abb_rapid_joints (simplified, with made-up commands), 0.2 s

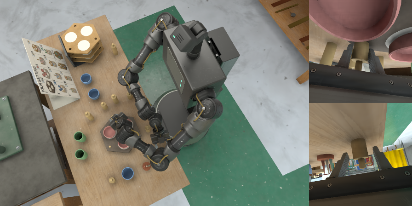R joints 56 -14 -100 85 -26 -32 72, 319 312 33, 7 76 -64, -100 9 0, 58. L joints 51 21 -62 95 -60 -29 70, 540 5 44, 26 -56 -79, 91 42 0, 37. Torso joints 751. Base. Camera 420 487 1495, -11 -31 -94, -93 37 -2
T_ROB_R: MoveAbsJ [56.1,-13.9,-100.2,85.5,-26.1,-32.1,72.2], v10, fine, tool0;
T_ROB_R: g_MoveTo 58.1;
T_ROB_L: MoveAbsJ [51.2,21.4,-62.1,95.5,-60.4,-29.1,69.8], v10, fine, tool0;
T_ROB_L: g_MoveTo 37.1;
Set_torso [750.6];
Set_base [0.0,0.0,0.0];

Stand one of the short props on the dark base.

T_ROB_R: MoveAbsJ [55.1,-14.3,-100.9,83.7,-24.8,-31.3,70.8], v50, fine, tool0;
T_ROB_R: g_MoveTo 18.1;
T_ROB_L: MoveAbsJ [51.3,21.3,-62.2,95.3,-60.6,-29.2,69.8], v10, fine, tool0;
T_ROB_L: g_MoveTo 46.9;
